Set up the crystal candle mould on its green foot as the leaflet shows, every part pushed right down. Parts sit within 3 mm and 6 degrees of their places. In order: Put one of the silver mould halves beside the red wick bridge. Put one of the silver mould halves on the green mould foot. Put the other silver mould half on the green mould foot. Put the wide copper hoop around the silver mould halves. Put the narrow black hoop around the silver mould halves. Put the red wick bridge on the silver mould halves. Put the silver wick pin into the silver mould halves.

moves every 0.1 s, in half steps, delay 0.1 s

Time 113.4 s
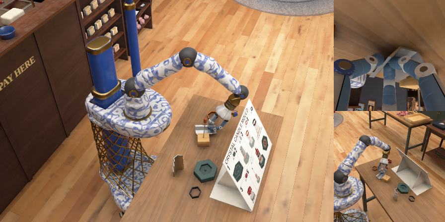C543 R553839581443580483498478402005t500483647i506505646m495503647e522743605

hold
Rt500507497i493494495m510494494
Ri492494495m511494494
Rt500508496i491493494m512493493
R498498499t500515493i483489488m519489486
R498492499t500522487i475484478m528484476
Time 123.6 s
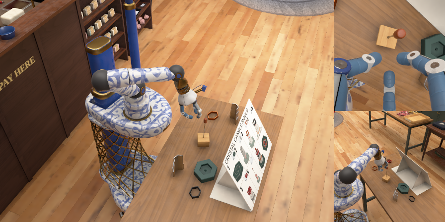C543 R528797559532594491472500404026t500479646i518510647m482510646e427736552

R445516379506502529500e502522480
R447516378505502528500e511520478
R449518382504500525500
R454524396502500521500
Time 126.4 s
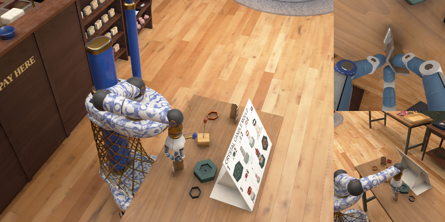C543 R504818513500600499472499404010t500485647i512507647m491505647e427752540

R500500500t500503499i497498499m503499498
Rt500512495i486492492m514493491
Rt500520489i475486483m523487481
Rt500521487i472484478m526486477
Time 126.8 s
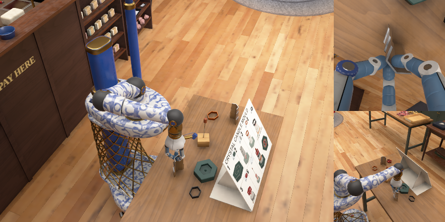C543 R504818513500600499472499404001t500490645i510505645m496501645e427752540

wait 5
R500498500
hold
hold
R503480500
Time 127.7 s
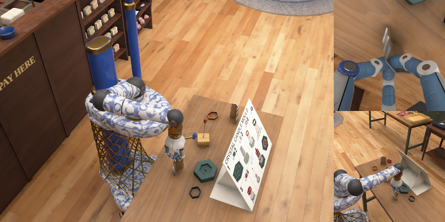C543 R504818513499600499472499404000t500491644i509504645m496501644e427752540

R513462499500498500500
R540454499500488500500
R568454498500478500500
R591462497498468499500
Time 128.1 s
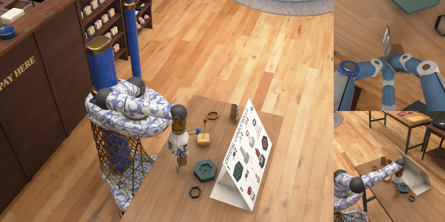C543 R510810513500600499478499403000t500491644i509504645m496501644e431750540

R597472499500462497500
R587488499500466497500
R570504499500476497500
R546516498498486499500
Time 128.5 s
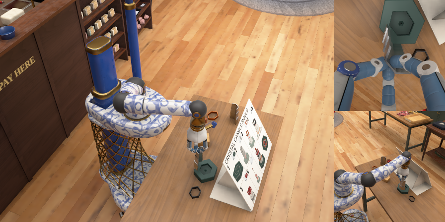C543 R530805512501600499503499400000t500491644i509504645m496501644e450751536

R521520498498494499500
R507512500
hold
R500500500498500499500
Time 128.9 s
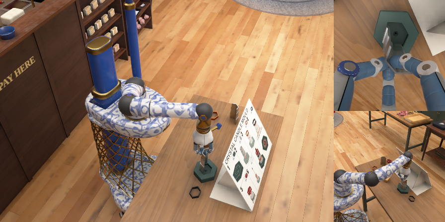C543 R535809512501600499507499400000t500491644i509504645m496501644e456754535

hold
hold
R498502499498500499500
R498506499
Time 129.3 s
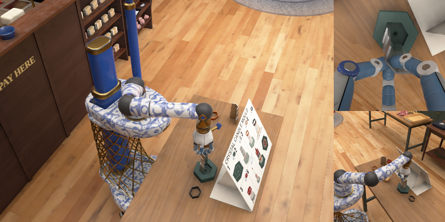C543 R535809512502600498507498400000t500491644i509504645m496501644e456754535

R498506499
R500506500
R500508500
R500510500
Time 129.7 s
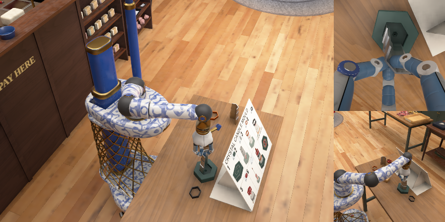C543 R535811512502600498507498400000t500491644i509504645m496501644e455755534

R499512502
R499514502
R500512500
R500510500
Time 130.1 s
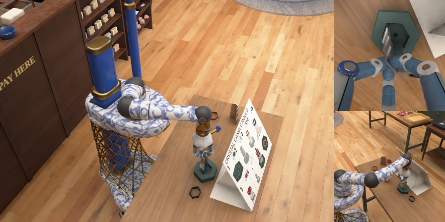C543 R535814512502600498507498400000t500491644i509504645m496501644e455756534

hold
Rm525487479
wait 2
R500500500t500516491i476488482m522489482
R500498500t500507496i487494491m510496492
Rt500497501i500501499m496504500
Rt500493502i505504501m490507502
Ri505504502
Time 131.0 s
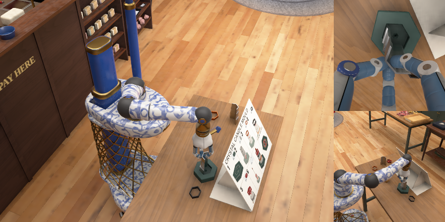C543 R535814512502600498507498400001t500490644i510504645m495502644e454756534

Rt500495502i504504502m493505502
R500494500t500498501i501502501m497502501
R500466500
R500436500i499499500
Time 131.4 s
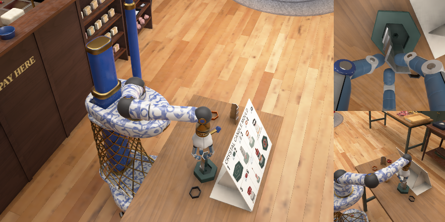C543 R535814512502600498507498400017t500484646i514509647m486508646e455756534

R500424500
R500424500
R501424498
R501424498
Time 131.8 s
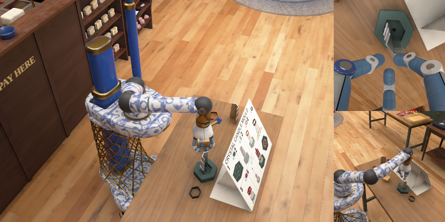C543 R535798512502600498507498400016t500483647i514508647m486508646e456750537

R500424500
R498424499
R500424500
R501426498499500502500e533462533
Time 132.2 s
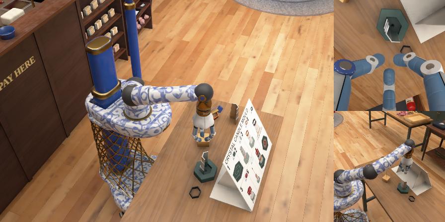C543 R535781512503600498507498400016t500483647i513508647m486508646e461745540

R501426498e536458539
R502424501e543470536
R503424500e552474537
R501432498e557472544
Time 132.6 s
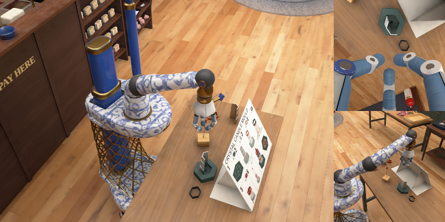C543 R535766512502600498507498400016t500483647i513508647m486508646e469737548

R500458500e538478532
R500486500
hold
hold
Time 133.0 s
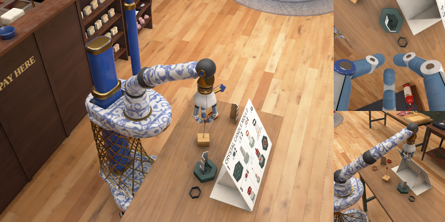C543 R535754512503600498507497400016t500483647i513508647m486508646e477733554

hold
hold
R500498500
R500496500497502500500
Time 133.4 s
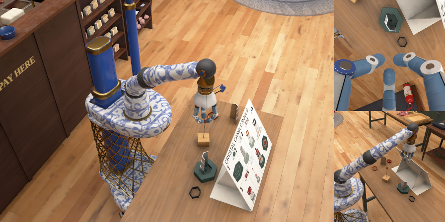C543 R535754512502600497507497400016t500483647i513508647m486508646e477733554

R500490500496506499500
R498482499492512497500
R498476499488516496500
R496470499484520496500
